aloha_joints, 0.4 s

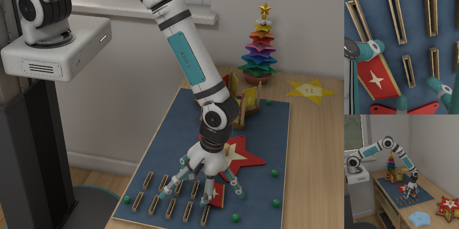R joints 21 56 90 -3 44 -132, 557 -201 799, -16 2 -99, -38 92 8, 85, tips 0 -51 147, 103 -34 136, 28 39 147, -30 42 147, -105 -34 136. Torso joints 725. Base. Camera 691 -1012 1561, -21 81 -54, 97 25 0
[0.368, 0.970, 1.568, -0.054, 0.762, -2.300, 0.54, 0.000, -0.051, 0.147, 0.103, -0.034, 0.136, 0.028, 0.039, 0.147, -0.030, 0.042, 0.147, -0.105, -0.034, 0.136, 0.725, 0.000, 0.000, 0.000]

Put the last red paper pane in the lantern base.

[0.369, 0.948, 1.578, -0.053, 0.775, -2.302, 0.52, 0.000, -0.050, 0.147, 0.109, -0.035, 0.132, 0.029, 0.040, 0.147, -0.029, 0.040, 0.147, -0.109, -0.036, 0.132, 0.725, 0.000, 0.000, 0.000]
